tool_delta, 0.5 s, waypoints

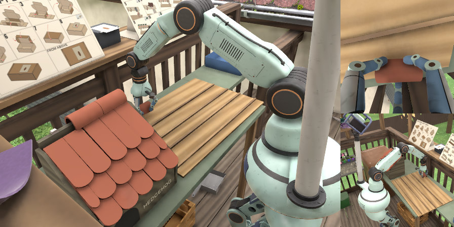R -155 668 1008, 0 100 -1, -99 0 -12, 55, tips 0 -33 145, 27 8 144, -38 26 146. Base. Camera 728, -3 57 82, 100 4 0

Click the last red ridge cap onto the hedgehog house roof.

R558494396500500494485t500513496i484500495m525480492
